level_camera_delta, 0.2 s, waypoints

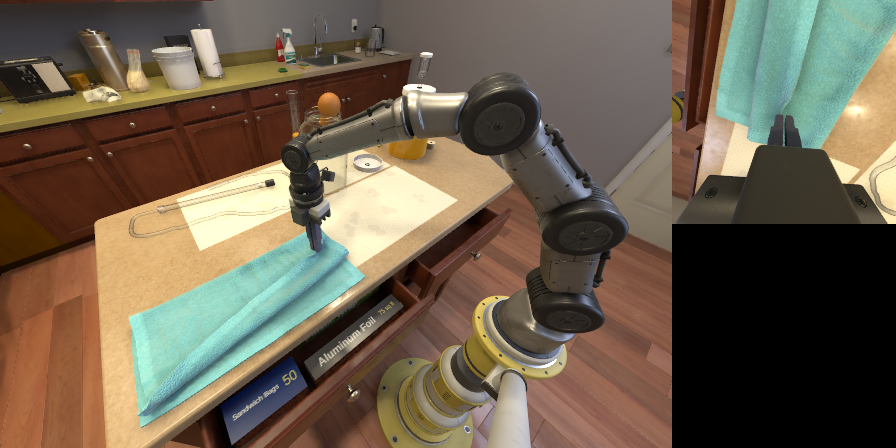R -49 446 391, 6 100 -5, -81 7 58, 2. Camera 497, 0 69 72, 100 0 0

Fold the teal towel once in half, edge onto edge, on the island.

R514485486502508502499
